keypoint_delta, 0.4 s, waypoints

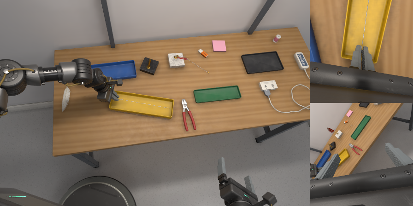R 302 745 73, 20 56 80, 82 36 -45, 110. L -143 1004 445, 36 93 -1, -18 6 -98, 5. Base. Camera 1060, 4 92 39, 100 -5 0

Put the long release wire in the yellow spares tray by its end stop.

R500500500 L499533500502499505500499496 B500500500
